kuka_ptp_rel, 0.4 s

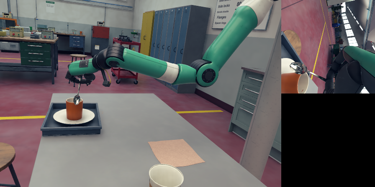R joints 6 24 79 -49 -58 0, 771 -247 216, -2 -75 -66, 97 -17 16, 0, tips 24 45 133, 28 65 135, 9 55 84. Camera 811 687 457, -33 -90 -29, -94 31 10

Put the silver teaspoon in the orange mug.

PTP_REL {A1 5.40, A2 1.52, A3 -5.46, A4 -6.78, A5 11.65, A6 -5.26}
GRIP(0.4)
